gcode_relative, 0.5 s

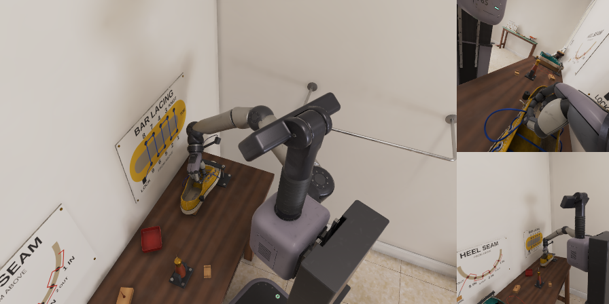R 452 -55 110, -45 -4 -89, -35 93 14, 0, tips 15 33 91, 17 43 92, 6 38 54, -8 37 47. Base. Camera -161 426 1098, 48 -49 -73, -71 -71 0

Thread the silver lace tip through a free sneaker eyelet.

G91 G1 X1.0 Y0.3 Z1.3 A1.6 B-4.8 C-0.8 S0.0
M100 (thumb) -1.6 -15.9 8.2
M100 (index) -2.0 17.2 8.1
M100 (middle) 0.0 -1.0 5.9
M100 (ring) 0.0 -1.6 5.7
